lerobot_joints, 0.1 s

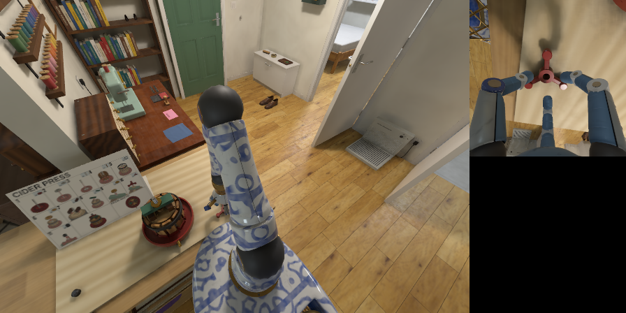R joints 11 37 0 139 10 3 -6, 349 -55 69, 1 0 -100, 97 -25 1, 50, tips 0 -35 146, 27 16 146, -28 16 146. Torso joints 595. Base. Camera 5 108 856, 55 -36 -75, -55 -83 0
{"j1.pos": 10.6, "j2.pos": 37.4, "j3.pos": -0.4, "j4.pos": 138.8, "j5.pos": 9.8, "j6.pos": 3.4, "j7.pos": -6.5, "grip.pos": 35, "thumb_x.pos": 0.0, "thumb_y.pos": -34.7, "thumb_z.pos": 146.3, "index_x.pos": 27.5, "index_y.pos": 15.8, "index_z.pos": 146.0, "middle_x.pos": -27.8, "middle_y.pos": 15.9, "middle_z.pos": 146.0, "t1.pos": 595.0, "forward.pos": 0.0, "left.pos": 0.0, "turn_left.pos": 0.0}

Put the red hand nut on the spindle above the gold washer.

{"j1.pos": 10.7, "j2.pos": 37.4, "j3.pos": -0.3, "j4.pos": 138.8, "j5.pos": 9.8, "j6.pos": 3.2, "j7.pos": -6.6, "grip.pos": 37, "thumb_x.pos": 0.0, "thumb_y.pos": -34.3, "thumb_z.pos": 146.3, "index_x.pos": 29.8, "index_y.pos": 16.7, "index_z.pos": 146.5, "middle_x.pos": -30.1, "middle_y.pos": 16.9, "middle_z.pos": 146.5, "t1.pos": 595.0, "forward.pos": 0.1, "left.pos": -0.2, "turn_left.pos": 0.0}
